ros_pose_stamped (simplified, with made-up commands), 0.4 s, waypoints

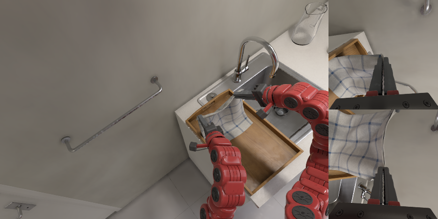R 632 -407 1196, 76 21 -61, 59 17 79, 2. L 657 -236 1166, 85 -25 -47, 44 -17 88, 3. Camera 339 -16 1924, 51 -14 -85, -56 -81 -20
right_pose: {position: {x: 0.6320, y: -0.4067, z: 1.1959}, orientation: {x: 0.542, y: 0.715, z: 0.351, w: 0.266}}
right_gripper: {position: 0.0023}
left_pose: {position: {x: 0.6571, y: -0.2355, z: 1.1665}, orientation: {x: 0.696, y: 0.501, z: 0.314, w: 0.407}}
left_gripper: {position: 0.0025}

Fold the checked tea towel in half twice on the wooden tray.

right_pose: {position: {x: 0.6028, y: -0.3976, z: 1.2210}, orientation: {x: 0.532, y: 0.736, z: 0.324, w: 0.264}}
right_gripper: {position: 0.0000}
left_pose: {position: {x: 0.6373, y: -0.2296, z: 1.1819}, orientation: {x: 0.700, y: 0.500, z: 0.308, w: 0.406}}
left_gripper: {position: 0.0001}
